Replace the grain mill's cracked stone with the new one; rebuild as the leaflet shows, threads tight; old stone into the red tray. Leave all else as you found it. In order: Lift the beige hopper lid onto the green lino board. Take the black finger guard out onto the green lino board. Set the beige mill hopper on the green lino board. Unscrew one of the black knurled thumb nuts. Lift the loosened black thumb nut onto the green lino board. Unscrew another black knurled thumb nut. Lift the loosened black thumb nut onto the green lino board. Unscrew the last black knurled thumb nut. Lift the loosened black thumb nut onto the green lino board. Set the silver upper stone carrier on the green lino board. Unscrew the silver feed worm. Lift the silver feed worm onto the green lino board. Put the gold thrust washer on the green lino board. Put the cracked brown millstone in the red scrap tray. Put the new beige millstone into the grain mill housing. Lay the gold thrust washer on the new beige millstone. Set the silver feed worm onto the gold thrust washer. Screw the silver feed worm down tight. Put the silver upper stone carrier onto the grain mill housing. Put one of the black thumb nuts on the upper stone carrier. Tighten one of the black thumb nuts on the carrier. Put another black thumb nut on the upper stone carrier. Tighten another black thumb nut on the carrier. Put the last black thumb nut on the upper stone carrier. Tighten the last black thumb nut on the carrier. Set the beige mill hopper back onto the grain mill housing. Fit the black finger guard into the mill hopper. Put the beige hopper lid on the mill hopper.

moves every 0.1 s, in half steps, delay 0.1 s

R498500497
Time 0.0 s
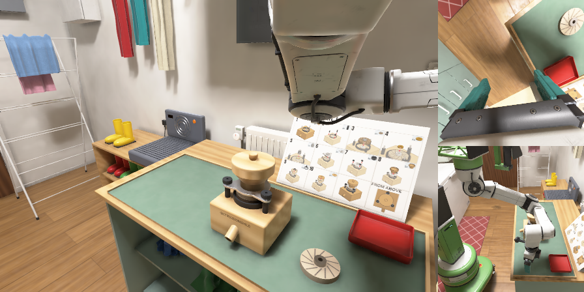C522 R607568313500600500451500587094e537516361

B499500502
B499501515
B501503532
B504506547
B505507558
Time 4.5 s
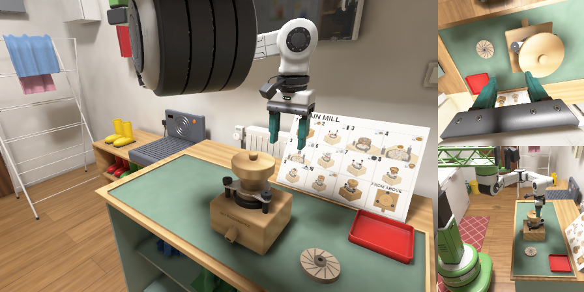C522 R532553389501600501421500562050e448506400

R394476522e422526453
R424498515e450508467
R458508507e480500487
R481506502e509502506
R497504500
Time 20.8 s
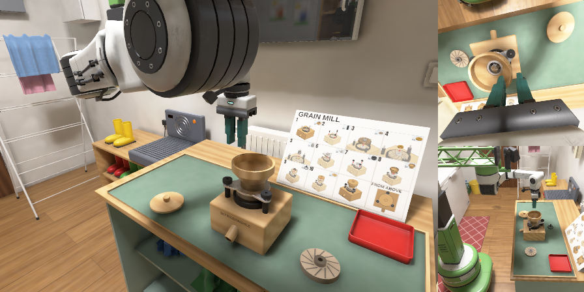C522 R509562405500600500421500562025e424510383

hold
hold
hold
R499520498
R499540498
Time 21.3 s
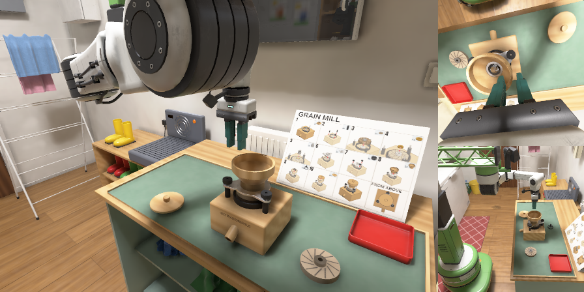C522 R509565405500600500421500562025e425512383

R497552500
R497548500
R498532497
R499514498502500499475
R499504498
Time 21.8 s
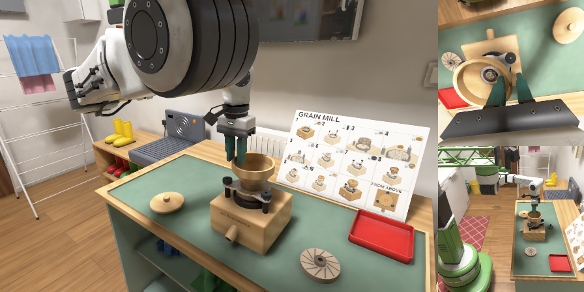C522 R509575405500600500421500562025e425517381

hold
hold
hold
hold
hold
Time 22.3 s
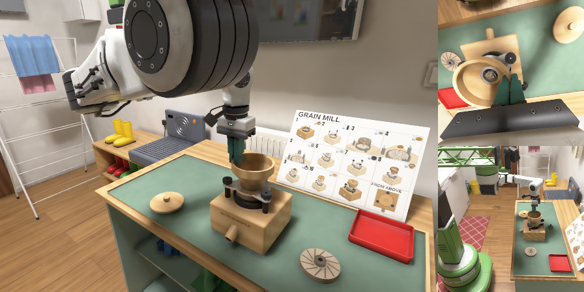C522 R509575405501600500421500562007e424518381

hold
R499480498
R499458498
R498438497e532468536
R493428500500500500500
R472434519
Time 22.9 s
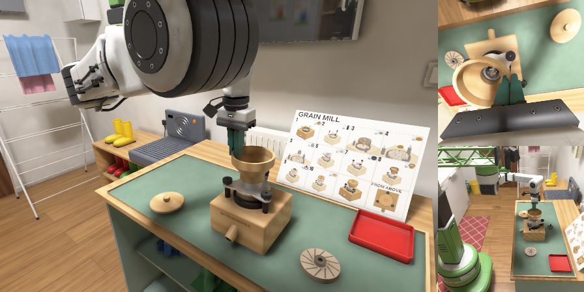C522 R508565405500600500421500562007e424510383

R447450540
R423478560
R410506570e488504487
R409538568e496516491
R417564562e508532501
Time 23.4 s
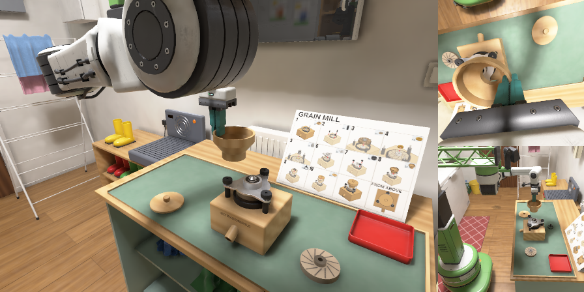C522 R492559419501600500422501562007e415507374

R433588550e516544508
R446604541
R460616527
R473622518
R484622509e544566525
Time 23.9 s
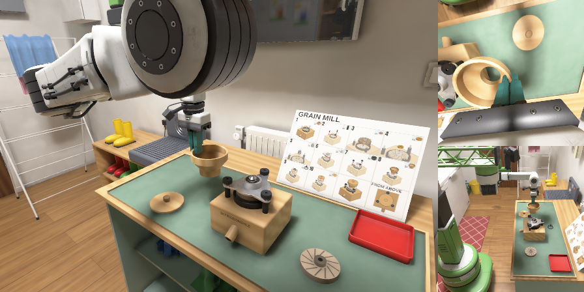C522 R477584431501600500421501562007e414521369

R492614503e548560527
R497594500e546552528
R500570497
R500546497
R498526497
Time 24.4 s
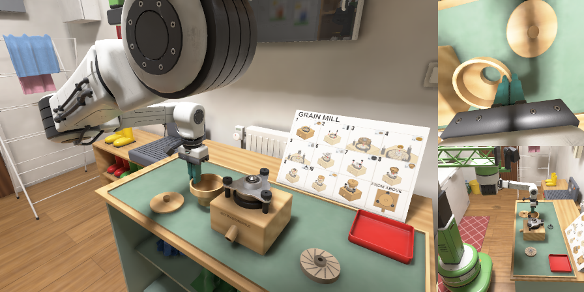C522 R476609432500600500422500562007e418531368

hold
R499502498
hold
hold
R499500496
hold
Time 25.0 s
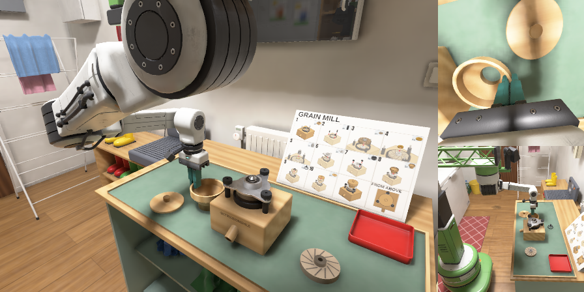C522 R476611432500600500422500562007e418532368

hold
hold
R499500496
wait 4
R499500498500500500518
hold
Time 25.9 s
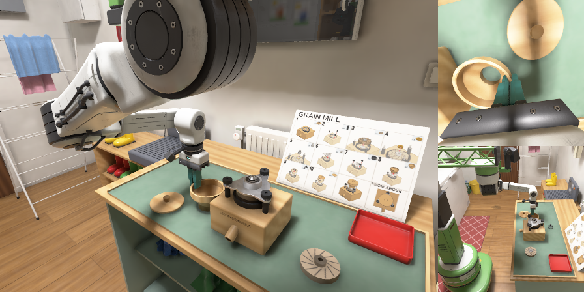C522 R476611432500600500421500562007e418532367

hold
hold
hold
hold
R499496498
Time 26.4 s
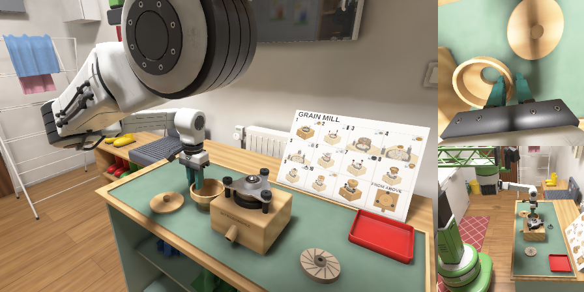C522 R476611432500600500422500562025e418532367

R498488501
R497472502
R497454500
R508438487500516500515
R527428470500542500500
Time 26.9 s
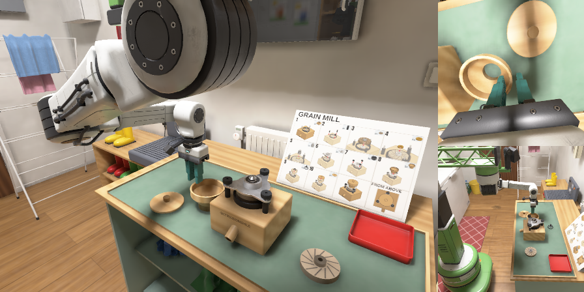C522 R476601431500600500424500565025e417527368

R542432456500572500500e518462544
R547444450500598500500e520460547
R548456447500614500500e526460551
R549460446500618500500
R550462447500618500500
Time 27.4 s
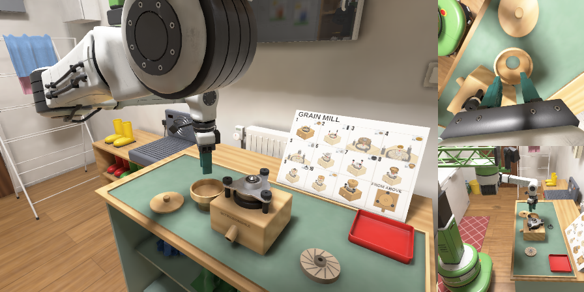C522 R489587419500600501502499600040e415515372

R552464446499618498500
R551468444499620498500e546476558
R551468444500620500500e551474562
R551470444500618500500e553496558
R552472443500618500500e559516556
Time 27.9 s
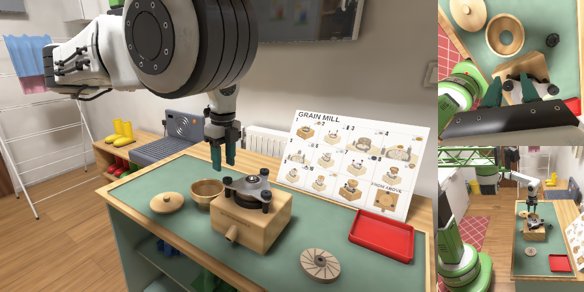C522 R503578405500600500589500545040e420506379

R554474442500618500500e562534553
R552474443500618500500e566528555
R554476442499618498500e573520558
R556480441500620500500e581514562
R557490440500606500500e590510563
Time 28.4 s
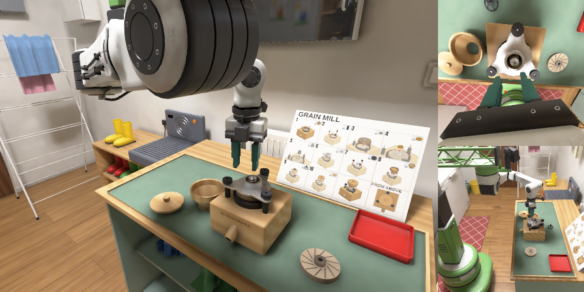C522 R517572390500600500581500441040e431509389

R557506440500580500500e596510561
R544518452500550500500e580516547
R521524474500522500500e552524526
R504520492e528524511
R499512498e520518507
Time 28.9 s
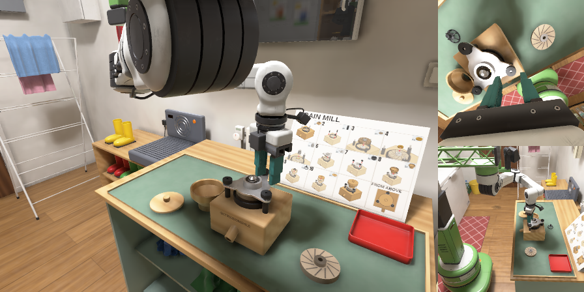C522 R526575380500600501550501414040e443510396

hold
hold
hold
R500520497
R500542497
R498550497
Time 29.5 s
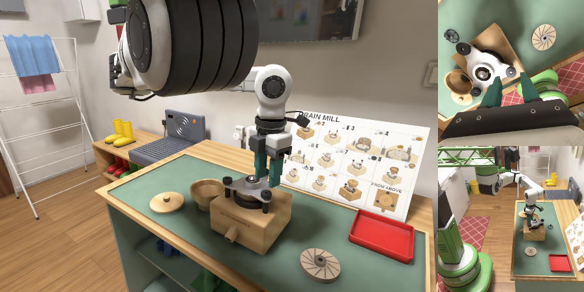C522 R526579380500600500551500414040e443513396

R498546497
R499532498
R499516498499500498478
hold
hold
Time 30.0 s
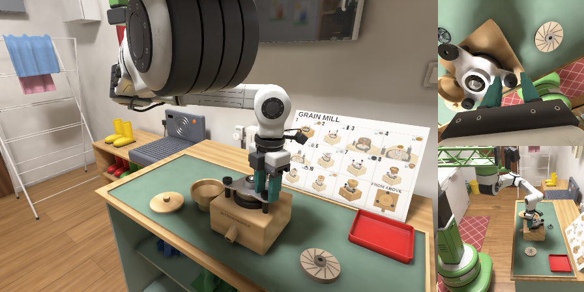C522 R526587380500600500551500414040e442517394

hold
hold
hold
hold
hold
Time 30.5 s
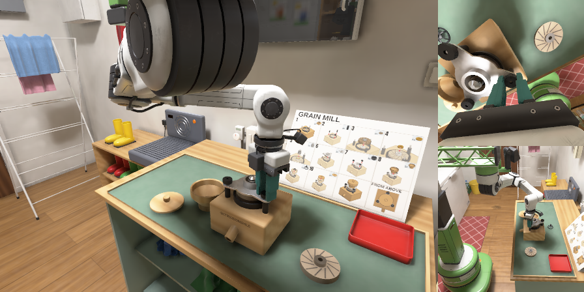C522 R526587381501600500551500414024e442517394

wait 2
R500500497500468500490
R500500497500434500500
R500500497500406500500
R500500497500388500500
R500500497500380500500
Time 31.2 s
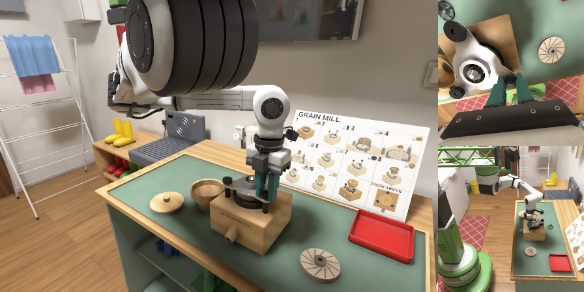C522 R526587380501600500586499450024e441525391

R500500497498378501500
R500500497498376501500
R500500497500376500500
R500500497500376500500
R500500497499376498500
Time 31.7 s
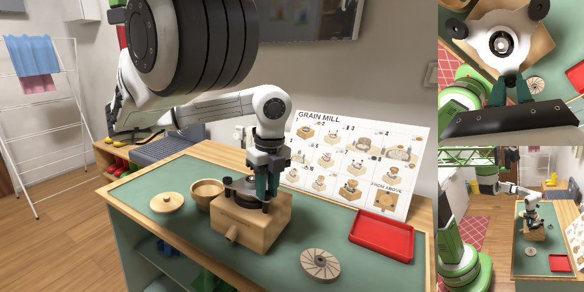C522 R526587381500600500584500555024e441541383

R500500497499376498500
R500500497499376498500e541576462
R499500496499376498500
R499500496499376498500e538552474
R499500496499378498500e528522497
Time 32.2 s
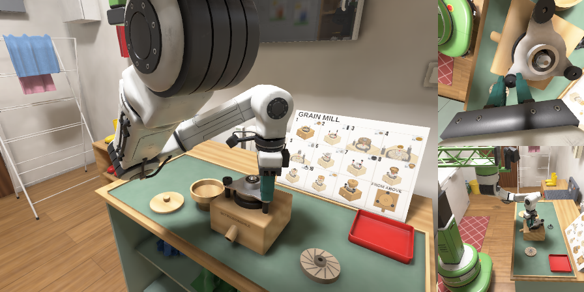C522 R526587381500600500487499599024e446558371

R499500496499378498500e520506507
R499500496499378498500e517502510
R499500496499378498500e518502511
R499500496499378498500e517502512
R499500496499378498500e516500511
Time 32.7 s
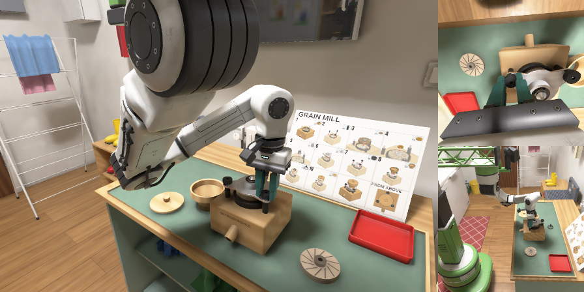C522 R526587381499600500406499533024e447558371

R499500496500378497500e516500511
R499500496500380497500e516502511
R499500496500396497500e517502510
R499500496500418497511e517500510
R499500496500452497500
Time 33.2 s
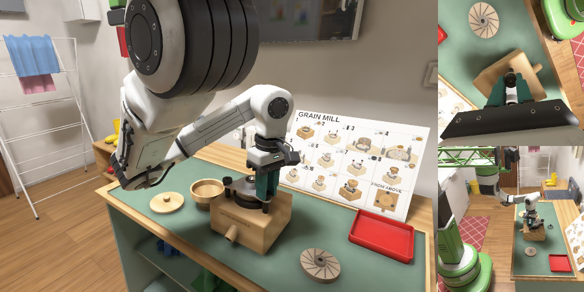C522 R526587381500600500423500437024e447558371

hold
hold
R499500498500500500500
hold
R499500498500506500500e514488522
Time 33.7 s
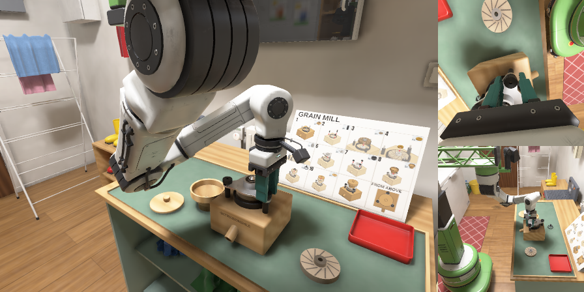C522 R526587380500600500432500426035e447559370

R499500498502532499500e498450551
R499500498502562499500e488412577
R497500500500590500500e495408576
R499500498500610500500
R500500497500620500500
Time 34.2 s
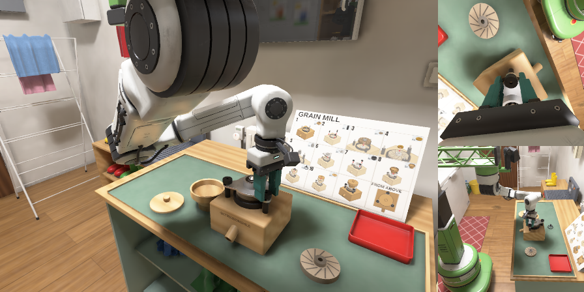C522 R526587380500600500405500469035e442541383

R499500498500622500500e514438549
R499500498499622498500
R498498497500622500500
R499498498500618500500
R499500498500614500500
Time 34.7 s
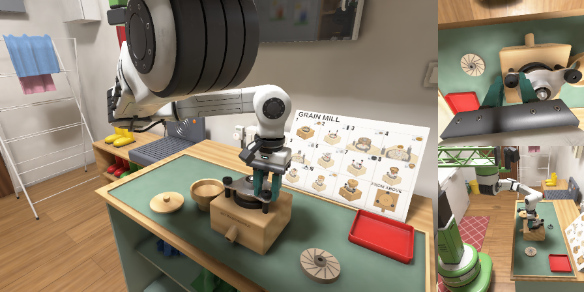C522 R526587380500600500430500571035e441525392

R499500498500614500500e526474525
R498500497500618500500
R498500497500620500500
R499500498500622500500e533456530
R500500497500618500500
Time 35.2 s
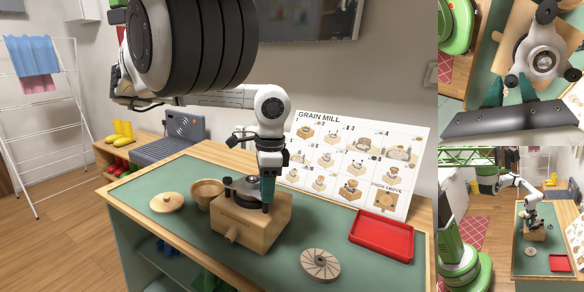C522 R526587380500600500529500596035e444513396

R499500498502614499500e525496514
R499500498499612498500
R498500497500610500500e523506510
R499500498500610500500e519522506
R499500496500612500500e518522507
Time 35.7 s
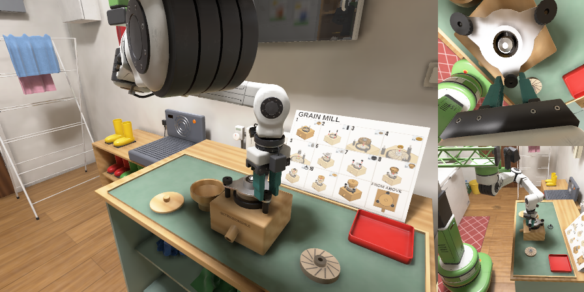C522 R526587381500600500597500524035e444510397

R499502496500612500500e518522507
R500500497502610499500
R499500498502608499500e522510509
R499500498500596500500e522514509
R498500497500578500483
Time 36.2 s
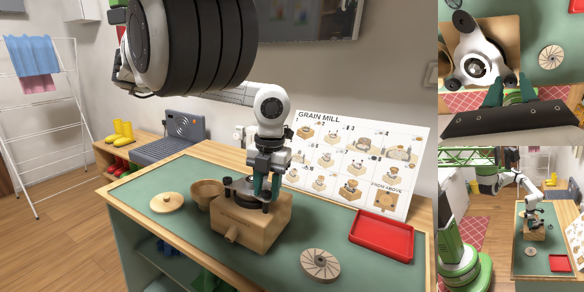C522 R526587380500600500573500432035e444510397

R499500498500546500500
R500500497500518500500
R499500498
hold
hold
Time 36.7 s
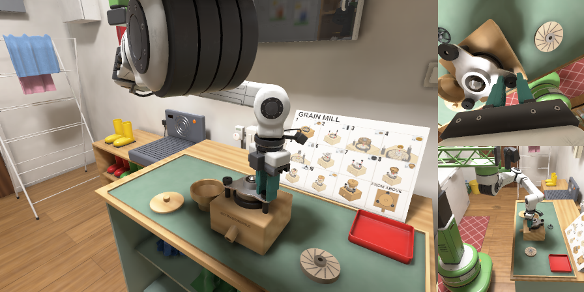C522 R526587381500600500551500414026e445508398

R499500496500494500500
R499500496500468500490
R499500496500438500500
R499500496500408500500
R499500496500388500500
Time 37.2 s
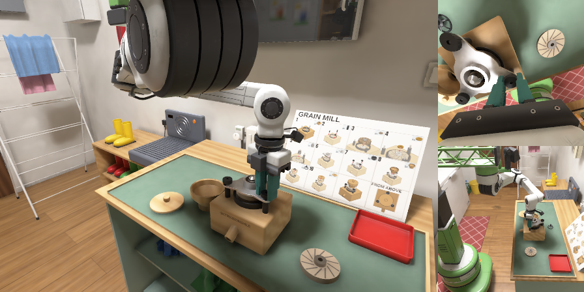C522 R526587381500600500574500433026e443513396

R499500496500380500500
R499500496500378500500
R499500496500376500500
R499500496500376500500
R499500496499376498500
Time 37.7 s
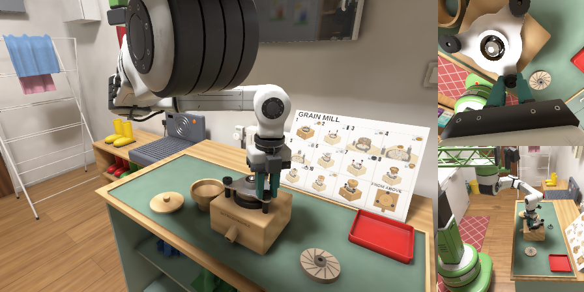C522 R526587381500600500594500535026e441527390

R499500496499376498500
R499500496499378498500
R500500497499378498500
R500500497499376498500
R500500497499376498500
